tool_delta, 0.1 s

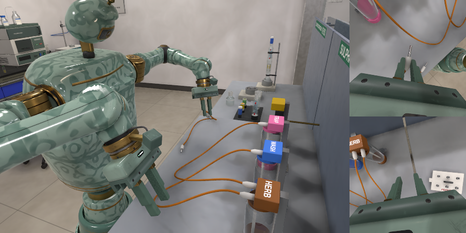R -50 348 361, 41 89 -17, -40 1 -92, 32. L 126 452 1003, 8 92 -38, -98 0 -20, 15. Base. Camera 643, -2 42 91, 100 5 0

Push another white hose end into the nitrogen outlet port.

R500500500 L499465471507500483485 B500500500
